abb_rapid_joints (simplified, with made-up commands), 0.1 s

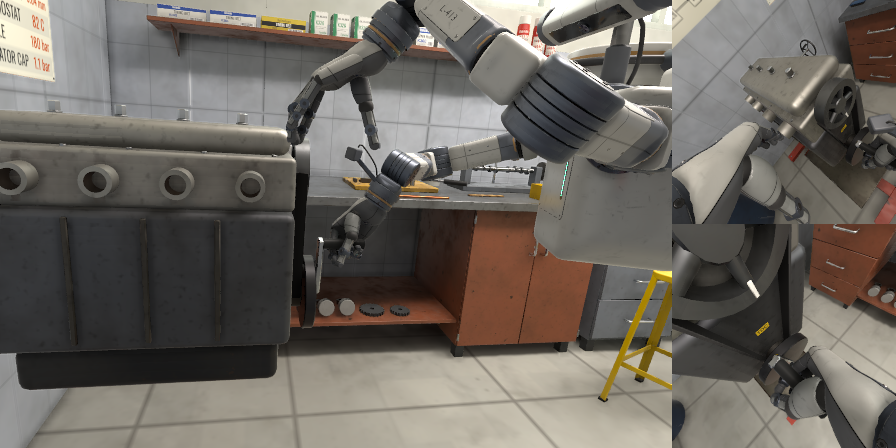R joints 70 15 -83 93 -135 75 -41, 489 90 820, 9 67 -73, 68 -58 -45, 0, tips 18 36 125, 20 47 121, 6 32 87, -9 28 81, -20 33 81. L joints 93 52 -58 102 71 -98 43, 487 212 1054, 0 0 -100, -100 0 0, 96, tips 15 12 123, 21 -106 124, 4 -106 125, -13 -107 122, -28 -104 102. Torso joints 484. Camera 377 832 1075, 16 -96 -23, -98 -18 7
T_ROB_R: MoveAbsJ [70.2,15.3,-83.1,93.4,-135.1,75.0,-40.9], v10, fine, tool0;
T_ROB_R: g_MoveTo 0.0;
T_ROB_R: Set_thumb [18.0,35.8,125.2];
T_ROB_R: Set_index [20.0,46.9,121.3];
T_ROB_R: Set_middle [5.7,32.4,86.5];
T_ROB_R: Set_ring [-8.9,27.8,81.3];
T_ROB_R: Set_little [-20.1,32.8,81.3];
T_ROB_L: MoveAbsJ [93.1,52.0,-58.0,101.8,71.0,-97.8,42.7], v10, fine, tool0;
T_ROB_L: g_MoveTo 96.0;
T_ROB_L: Set_thumb [15.1,12.0,123.1];
T_ROB_L: Set_index [21.1,-105.7,124.2];
T_ROB_L: Set_middle [4.0,-106.2,125.3];
T_ROB_L: Set_ring [-12.5,-106.9,121.5];
T_ROB_L: Set_little [-28.1,-104.4,102.2];
Set_torso [483.7];

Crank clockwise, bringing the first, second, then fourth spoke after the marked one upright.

T_ROB_R: MoveAbsJ [69.3,24.5,-82.6,93.4,-132.4,69.8,-48.2], v400, fine, tool0;
T_ROB_R: Set_thumb [18.3,39.2,124.4];
T_ROB_R: Set_index [19.3,43.7,120.8];
T_ROB_R: Set_middle [5.7,36.4,86.5];
T_ROB_R: Set_ring [-9.9,32.8,80.3];
T_ROB_R: Set_little [-17.1,32.8,80.3];
T_ROB_L: MoveAbsJ [93.2,51.8,-58.0,101.7,70.9,-97.9,42.8], v10, fine, tool0;
